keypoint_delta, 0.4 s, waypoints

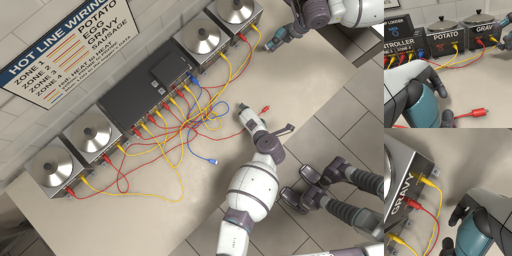R 276 1174 531, -75 45 -50, 28 88 37, 14, tips 24 34 133, 26 83 135, 9 54 93. L 234 1216 264, 25 92 31, 74 3 -68, 14, tips 24 -34 133, 26 -83 135, 9 -54 93. Base. Camera 1260, -2 98 17, 100 2 0

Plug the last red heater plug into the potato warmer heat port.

R500499500501505501498497497t500500500i500500500m500500500 L535511512500500499512499498t500500500i501499500m500500500 B500500500
